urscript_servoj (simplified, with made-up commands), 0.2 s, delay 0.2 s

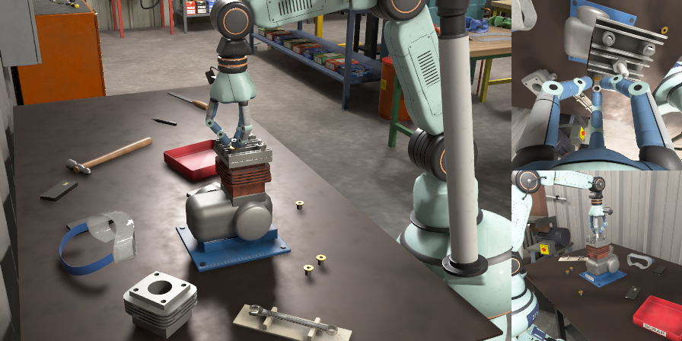R joints -35 7 86 -6 79 -169, 377 247 267, 0 0 -100, -91 -42 0, 16, tips 0 -16 145, 13 7 144, -14 9 146. Torso joints 207. Base. Camera -62 1305 711, 32 -85 -41, -94 -35 0
servoj([-0.6117, 0.1204, 1.5033, -0.1034, 1.3739, -2.9450])
rq_move(226)
set_thumb([0.000, -0.016, 0.145])
set_index([0.013, 0.007, 0.144])
set_middle([-0.014, 0.009, 0.146])
set_torso([0.207])
set_base([0.000, 0.000, 0.0000])

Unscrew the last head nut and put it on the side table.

servoj([-0.6107, 0.1193, 1.4987, -0.1032, 1.3797, -2.7284])
rq_move(221)
set_index([0.017, 0.010, 0.146])
set_base([0.000, 0.000, -0.0001])
